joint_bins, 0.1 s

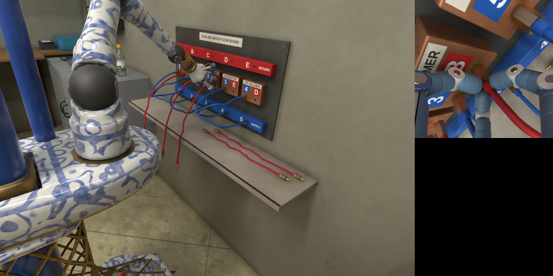R joints -64 47 -41 100 -106 4 -34, 654 281 998, 79 3 -61, -61 -6 -79, 10, tips 0 -11 129, 13 8 134, -12 5 133. Torso joints 575. Base. Camera -85 -627 1314, 56 69 -46, 79 -61 4

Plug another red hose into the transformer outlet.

128 127 129 128 127 129 128 0 128 128 128 128 128 128 128 128 128 128 128 128 128
